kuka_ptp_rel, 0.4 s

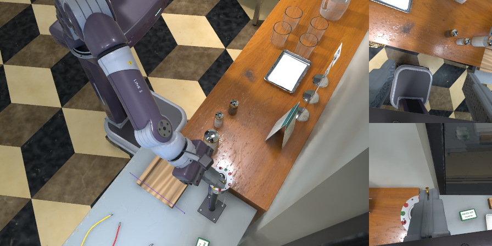R joints 26 39 8 77 -122 -29 -80, 653 -379 420, 70 10 -70, 14 -99 0, 1. L joints 24 7 -9 135 34 40 135, 379 240 443, 31 -26 -91, 3 -96 28, 94. Torso joints 849. Base. Camera 711 -598 1170, -26 37 -89, 84 54 -2

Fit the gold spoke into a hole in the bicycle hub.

R: PTP_REL {A1 -0.13, A2 0.55, A3 0.43, A4 -0.14, A5 0.47, A6 0.49, A7 -0.73}
R: GRIP(12.5)
